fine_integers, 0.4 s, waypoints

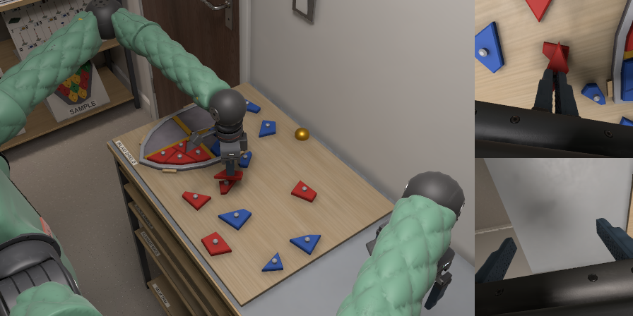R 622 -581 272, 0 0 -100, 0 100 0, 110. L 635 -29 86, 0 -1 -100, 51 86 -1, 6. Base. Camera 83 -834 1084, 42 58 -70, 81 -59 -1
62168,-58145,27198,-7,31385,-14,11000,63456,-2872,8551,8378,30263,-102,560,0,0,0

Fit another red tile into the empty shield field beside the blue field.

62176,-58144,27206,-9,31392,-15,11000,69484,11496,8626,1047,31402,-48,0,5,6,2
